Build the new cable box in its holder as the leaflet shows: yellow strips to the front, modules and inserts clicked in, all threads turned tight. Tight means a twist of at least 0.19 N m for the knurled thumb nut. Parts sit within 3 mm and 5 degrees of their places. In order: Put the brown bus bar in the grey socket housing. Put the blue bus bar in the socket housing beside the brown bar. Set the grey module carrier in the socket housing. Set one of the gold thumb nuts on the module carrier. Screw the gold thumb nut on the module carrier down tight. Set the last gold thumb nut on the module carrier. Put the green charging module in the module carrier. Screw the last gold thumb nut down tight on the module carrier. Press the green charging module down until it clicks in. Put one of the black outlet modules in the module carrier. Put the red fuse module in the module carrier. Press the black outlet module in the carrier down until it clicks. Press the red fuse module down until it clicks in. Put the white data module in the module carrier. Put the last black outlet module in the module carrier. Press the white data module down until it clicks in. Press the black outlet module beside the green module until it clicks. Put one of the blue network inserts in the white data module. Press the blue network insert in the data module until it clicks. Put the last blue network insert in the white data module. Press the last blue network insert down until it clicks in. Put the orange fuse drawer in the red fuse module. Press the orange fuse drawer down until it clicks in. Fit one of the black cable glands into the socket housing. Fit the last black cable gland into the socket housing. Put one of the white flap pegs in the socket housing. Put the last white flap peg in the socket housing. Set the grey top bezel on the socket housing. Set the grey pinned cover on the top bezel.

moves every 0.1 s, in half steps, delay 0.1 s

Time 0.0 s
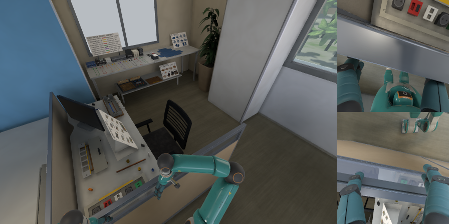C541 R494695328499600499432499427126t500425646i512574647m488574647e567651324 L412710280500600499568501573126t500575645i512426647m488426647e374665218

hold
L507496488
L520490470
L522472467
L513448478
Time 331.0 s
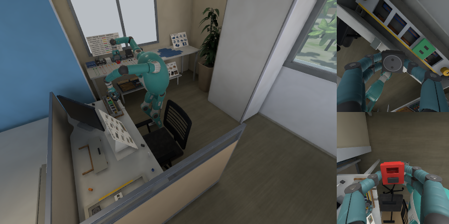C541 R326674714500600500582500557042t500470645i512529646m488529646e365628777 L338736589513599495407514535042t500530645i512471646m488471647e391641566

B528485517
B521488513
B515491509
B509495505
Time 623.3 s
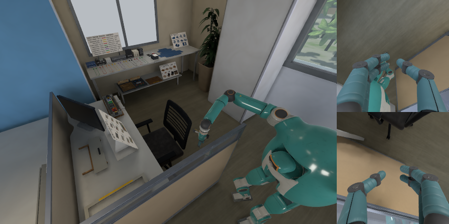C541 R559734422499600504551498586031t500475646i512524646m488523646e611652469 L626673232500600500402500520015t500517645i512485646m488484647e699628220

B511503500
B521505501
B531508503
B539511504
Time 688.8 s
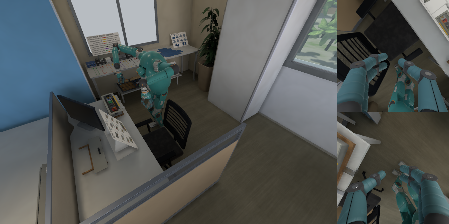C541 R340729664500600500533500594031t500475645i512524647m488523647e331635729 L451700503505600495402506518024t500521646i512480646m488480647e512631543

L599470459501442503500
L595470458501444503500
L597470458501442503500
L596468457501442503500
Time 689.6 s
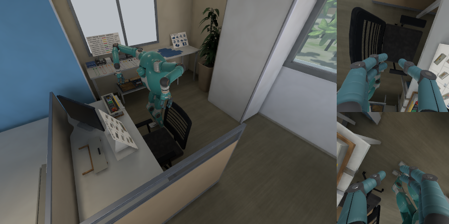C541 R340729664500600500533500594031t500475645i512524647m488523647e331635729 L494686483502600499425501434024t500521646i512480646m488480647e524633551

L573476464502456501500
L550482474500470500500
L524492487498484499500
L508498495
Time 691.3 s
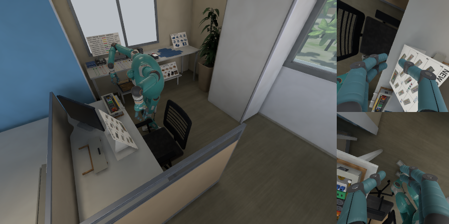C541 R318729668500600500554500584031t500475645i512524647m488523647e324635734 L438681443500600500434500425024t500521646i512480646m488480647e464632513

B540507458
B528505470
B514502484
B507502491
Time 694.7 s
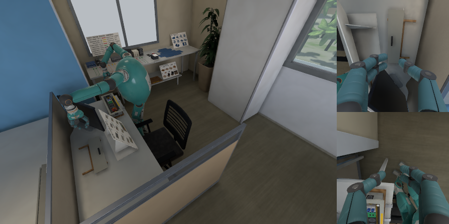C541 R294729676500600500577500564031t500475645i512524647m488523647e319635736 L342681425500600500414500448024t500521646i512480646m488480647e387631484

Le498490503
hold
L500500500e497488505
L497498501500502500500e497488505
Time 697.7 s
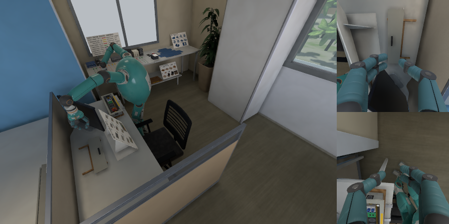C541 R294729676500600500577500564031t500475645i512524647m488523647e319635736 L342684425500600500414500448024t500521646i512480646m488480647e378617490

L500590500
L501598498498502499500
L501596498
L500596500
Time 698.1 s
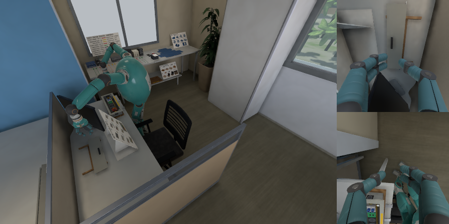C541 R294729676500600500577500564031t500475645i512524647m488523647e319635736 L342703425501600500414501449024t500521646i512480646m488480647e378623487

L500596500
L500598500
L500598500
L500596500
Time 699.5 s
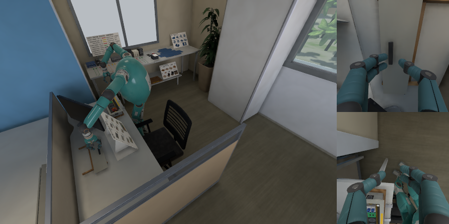C541 R294729676500600500577500564031t500475645i512524647m488523647e319635736 L342746425501600500414500449024t500521646i512480646m488480647e380652479

L506526501502498501500
L513552501503494502500
L511554502
L503538499
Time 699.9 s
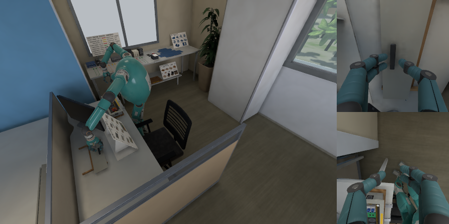C541 R294729676500600500577500564031t500475645i512524647m488523647e319635736 L344753426500600501415501447024t500521646i512480646m488480647e380656479

L500520500500500500500
hold
hold
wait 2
Lt500495500i500505500m500505500
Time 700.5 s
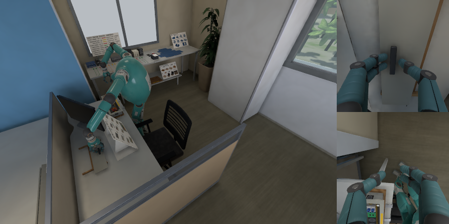C541 R294729676500600500577500564031t500475645i512524647m488523647e319635736 L344757426500600501415500447024t500521645i512480646m488480647e379661479

hold
Lt500495500i500505500m500505500
Lt500495500i500505500m500505500
Lt500495500i500505500m500505500
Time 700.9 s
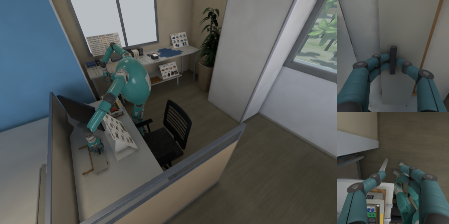C541 R294729676500600500577500564031t500475645i512524647m488523647e319635736 L344757426499600501415500447014t500516646i512485647m488485647e379661479

Lt500495500i500505500m500505500
Lt500495498i500504498m500504498
Lt500485493i500511495m500512495
Lt500476486i500519491m500519491
Lt500473484i500521489m500521489
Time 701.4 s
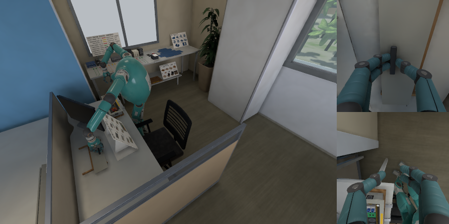C541 R294729676500600500577500564031t500475645i512524647m488523647e319635736 L344757426499600501415500447009t500513645i512488646m488488647e379661479

Li500521490m500521490
Lt500474485
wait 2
L500492500
L500478500
L498454499
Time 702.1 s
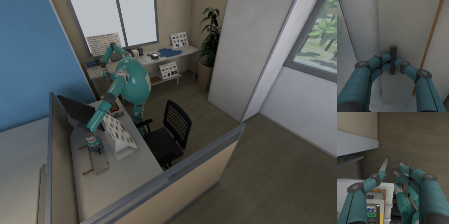C541 R294729676500600500577500564031t500475645i512524647m488523647e319635736 L344757426500600502415501447007t500512645i512488646m488488646e379661479

L498432499
L498410499
L500396500
L500392500
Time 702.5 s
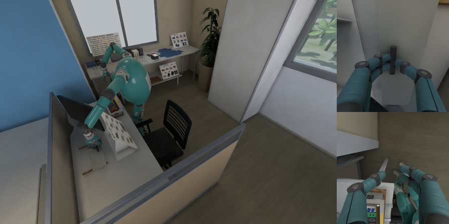C541 R294729676500600500577500564031t500475645i512524647m488523647e319634736 L344743426500600502415501447007t500512645i512488646m488488646e380649479

L499392502
L499394502
L500394500
L500394500
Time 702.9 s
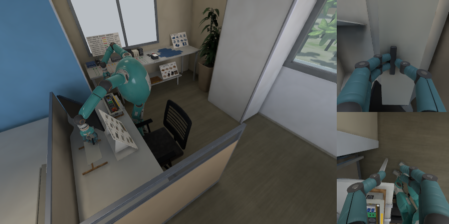C541 R294729676500600500577500564031t500475645i512524647m488523647e319635736 L344720426500600501415501447007t500512645i512488646m488488646e379631484

L500392500
L500392500
L501394503
L501394503
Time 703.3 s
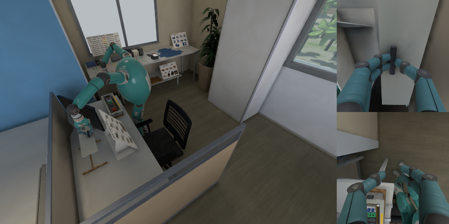C541 R294729676500600500577500564031t500475645i512524647m488523647e319635736 L344697426500600502415501447007t500512645i512488646m488488646e377619489

L500396500
L500416500
L502442501
L500470500
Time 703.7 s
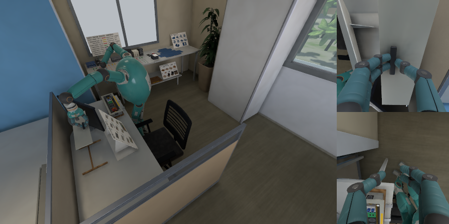C541 R294729676500600500577500564031t500475645i512524647m488523647e319634736 L344676426500600501415501447007t500512645i512488646m488488646e376614492

L500490500
hold
hold
B500499501
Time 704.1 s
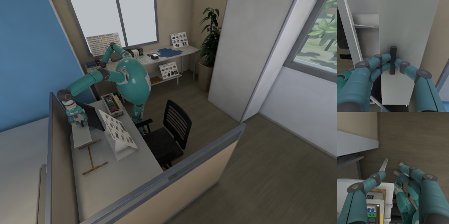C541 R294729676500600500577500564031t500475645i512524647m488523647e319635736 L344672426500600502415501447007t500512645i512488646m488488646e376614492

B497495509
B493488524
B489480539
B486473550
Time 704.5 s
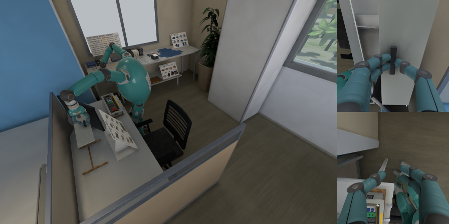C541 R293729675500600500575500566031t500475645i512524647m488523647e317635736 L351673426500600502417501444007t500512645i512488646m488488646e381614495

B484470554
B484471554
B487475547
B491481535
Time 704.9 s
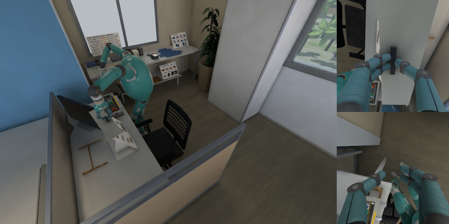C541 R292729673500600500563500577031t500475645i512524647m488523647e305635737 L389672437499600502427501432007t500512645i512488646m488488646e407614509

B495490519
hold
hold
hold
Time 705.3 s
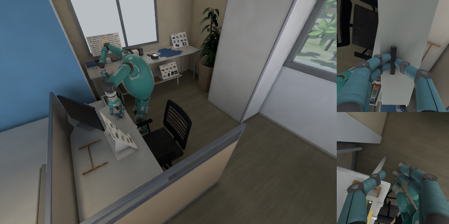C541 R291729672500600500558500582031t500475645i512524647m488523647e299635737 L404672444499600501432500427007t500512645i512488646m488488646e417614516

hold
hold
hold
hold
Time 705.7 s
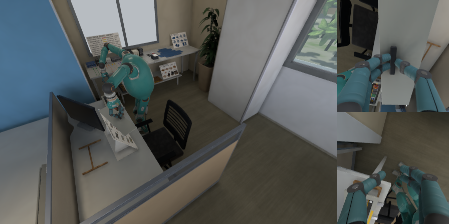C541 R291729672500600500558500582031t500475645i512524647m488523647e300634736 L403672443499600502432501427007t500512645i512488646m488488646e417614516

hold
hold
Le513506498
Le521512496
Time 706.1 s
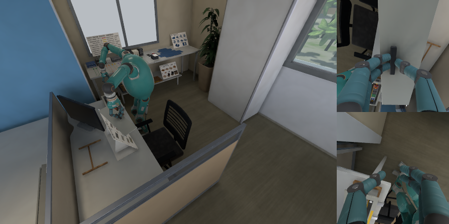C541 R291729672500600500558500582031t500475645i512524647m488523647e300635736 L403672443499600502432501427007t500512645i512488646m488488646e417614516

L500498500e521512496
Le518512497
Le516512496
Le515512495
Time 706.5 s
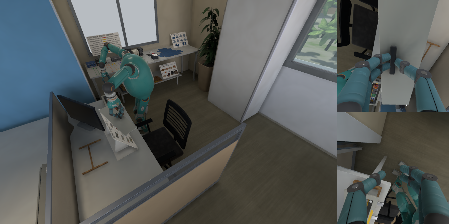C541 R291729672500600500558500582031t500475645i512524647m488523647e300635737 L403672443500600502432501427007t500512645i512488646m488488646e422617515

L502496501
Le514510497
hold
Le510514494
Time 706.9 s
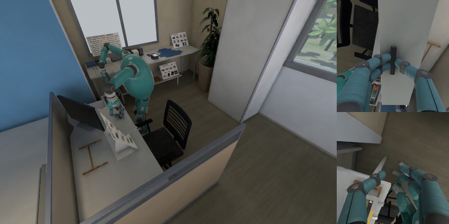C541 R291729672500600500558500582031t500475645i512524647m488523647e300634736 L404672443500600502432501427007t500512645i512488646m488488646e424619514

hold
Le510514494
L502498501500498500500
Le508512495
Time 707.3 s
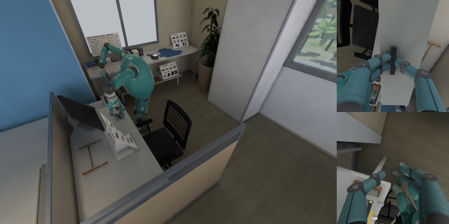C541 R291729672500600500558500582031t500475645i512524647m488523647e300635737 L404672443500600501432501427007t500512645i512488646m488488646e427622513

hold
L499498502e507510497
Le507512497
R499500502 L491498511
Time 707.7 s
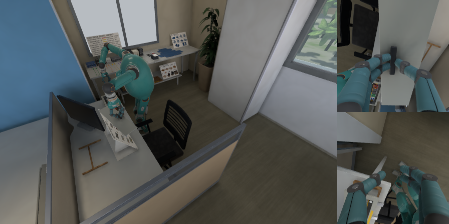C541 R291729672500600500558500582031t500475645i512524647m488523647e300635736 L404672443500600502432501427007t500512645i512488646m488488646e428624512

R495498504 L477496531
R494500506 L458496554500502500500
R497500505 L443496576499504502500
L434498587
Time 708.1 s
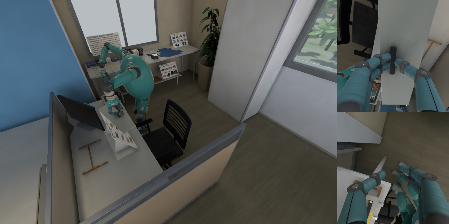C541 R290729672500600500558500582031t500475645i512524647m488523647e300635737 L399672449500600502431501427007t500512645i512488646m488488646e432622515

L434500587499502502500
L434502587
L435502589502504501500e513494510
L436502588
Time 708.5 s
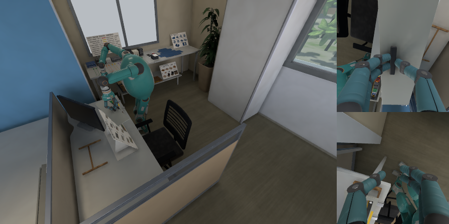C541 R290729673500600500558500582031t500475645i512524647m488523647e300635737 L384673469500600501430500428007t500512645i512488646m488488646e438617521

L433504588501504503500
L435508589
L437508590499502502500
L435510589499504502500
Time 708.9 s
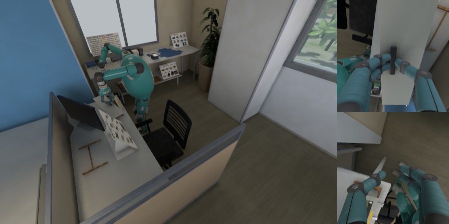C541 R290729673500600500558500582031t500475645i512524647m488523647e300634737 L371675489499600501428500430007t500512645i512488646m488488646e438616521

L437512590502504501500
L437514590502504501500
L440516590
L441518591502504501500
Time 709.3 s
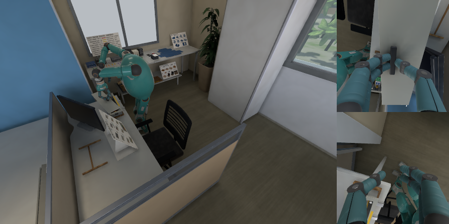C541 R290729673500600500558500582031t500475645i512524647m488523647e300634737 L357678509500600500426500432007t500512645i512488646m488488646e432619516

L441520591502504501500
L442524589501504503500
L445528588e408556466
L448532592500504500500e399554475
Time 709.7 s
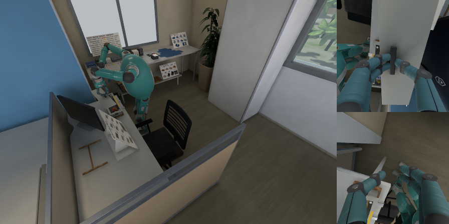C541 R290729672500600500558500582031t500475645i512524647m488523647e300634737 L345683530499600500424500435007t500512645i512488646m488488646e416631506

L449538593500504500500e394552483
R500498500500500500500 L454542589501504503500
L460550588500506500500
R500500500 L462552587500506500500
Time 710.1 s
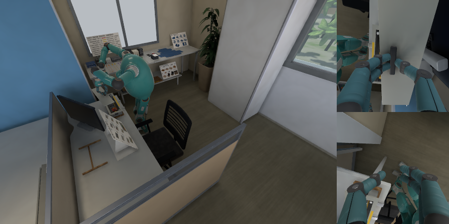C541 R290729673500600500558500582031t500475645i512524647m488523647e300634737 L334692550499600500422499437007t500512645i512488646m488488646e392643503

L468560586499506502500
L477570577499506502500
L485578572502506501500
L494584564502506501500
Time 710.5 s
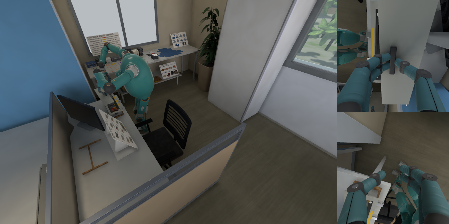C541 R290729673500600500558500582031t500475645i512524647m488523647e300634737 L327706568499600499419499441007t500512645i512488646m488488646e371656508

L506592552499506502500
L514594543499506502500
L516594540500506500500e485560521
L514578532500504500500e491548518
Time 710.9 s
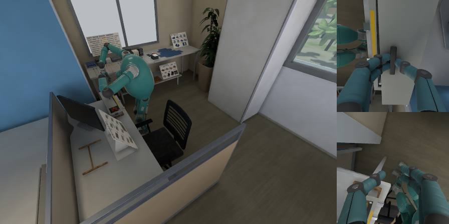C541 R290729672500600500558500582031t500475645i512524647m488523647e300634737 L328726581499600499417499444007t500512645i512488646m488488646e362670514

L507550516e498532511
L502524504e503514502
hold
hold
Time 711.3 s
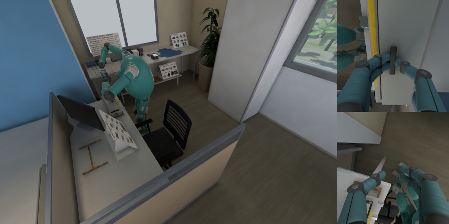C541 R290729673500600500558500582031t500475645i512524647m488523647e300634737 L330739585499600499416499446007t500512645i512488646m488488646e361678517

hold
L500498500
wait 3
Re494510506 L507500497500502500500e495510492
L509504496
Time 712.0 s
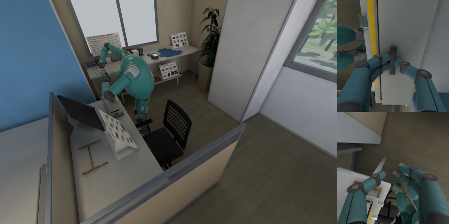C541 R290729672500600500558500582031t500475645i512524647m488523647e300634737 L330739585499600499416499446007t500512645i512488646m488488646e361678517

L507506497
L498498499
L504508500
L502506501
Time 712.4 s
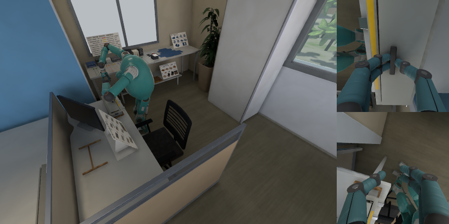C541 R290729672500600500558500582031t500475645i512524647m488523647e299635738 L331740584499600500415499447007t500512645i512488646m488488646e361680516

L500504500
L500504500
L500504500
L500502500
